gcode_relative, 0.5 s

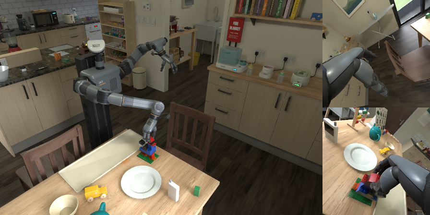R 681 -121 175, 2 0 -100, 2 -100 0, 25, tips 16 25 123, 25 66 125, 6 67 123, -14 43 56. L 429 379 433, 1 0 -100, -97 -26 -1, 96, tips 17 13 122, 29 -106 123, 6 -107 125, -18 -107 121. Base. Camera 1450 -944 1106, -54 66 -52, 77 64 0

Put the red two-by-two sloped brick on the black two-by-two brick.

T1 G91 G1 X0.4 Y0.6 Z15.6 A0.0 B0.0 C0.0 S30.4
T1 M100 (thumb) -4.7 -40.8 15.3
T1 M100 (index) 2.0 23.3 7.2
T1 M100 (middle) 0.0 18.7 6.3
